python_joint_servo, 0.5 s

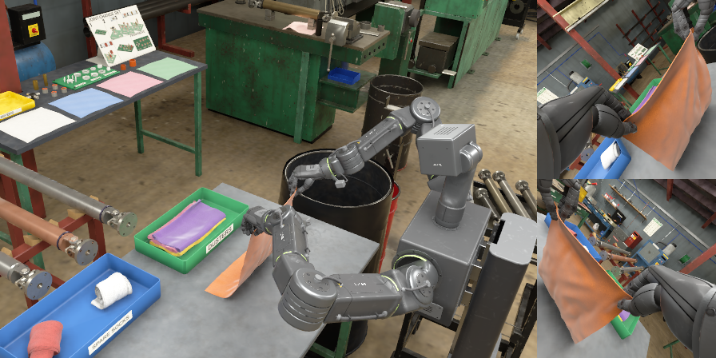R joints 134 43 -125 127 51 -42 83, 513 -74 1105, 33 15 -93, 85 39 36, 0, tips 13 36 104, 21 43 106, 3 41 105, -11 39 103, -23 40 92. L joints 134 60 -125 128 59 -39 62, 512 153 1105, 33 -16 -93, -84 39 -36, 0, tips 13 -31 105, 17 -43 106, 2 -41 106, -11 -38 103, -23 -40 92. Torso joints 702. Base. Camera -75 1180 2010, 40 -75 -53, -86 -51 6
right.servo_j([2.344, 0.755, -2.186, 2.213, 0.899, -0.735, 1.452])
right.gripper.move(0.000)
right.move_thumb(0.013, 0.036, 0.104)
right.move_index(0.021, 0.043, 0.106)
right.move_middle(0.003, 0.041, 0.105)
right.move_ring(-0.011, 0.039, 0.103)
right.move_little(-0.023, 0.040, 0.092)
left.servo_j([2.336, 1.055, -2.186, 2.235, 1.030, -0.688, 1.084])
left.gripper.move(0.000)
left.move_thumb(0.013, -0.031, 0.105)
left.move_index(0.017, -0.043, 0.106)
left.move_middle(0.002, -0.041, 0.106)
left.move_ring(-0.011, -0.038, 0.103)
left.move_little(-0.023, -0.040, 0.092)
torso.move(0.702)
base.move(0.000, 0.000, 0.000)

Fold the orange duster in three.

right.servo_j([2.329, 0.691, -2.217, 2.331, 1.176, -0.817, 1.361])
right.move_thumb(0.015, 0.052, 0.098)
right.move_index(0.017, 0.031, 0.101)
right.move_middle(0.004, 0.036, 0.103)
left.servo_j([2.276, 1.056, -2.182, 2.377, 1.227, -0.888, 1.005])
left.move_thumb(0.014, -0.052, 0.097)
left.move_index(0.016, -0.032, 0.101)
left.move_middle(0.004, -0.033, 0.103)
